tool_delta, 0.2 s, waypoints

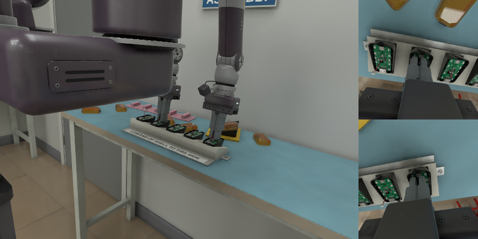R 130 245 663, -8 99 -10, 79 0 -61, 5. L -42 243 795, -7 99 -9, 79 0 -61, 5. Base. Camera 302, 2 30 96, 100 -8 0

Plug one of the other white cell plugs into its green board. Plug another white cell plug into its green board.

R500500502500500500515 L500500501500500500515 B500500500
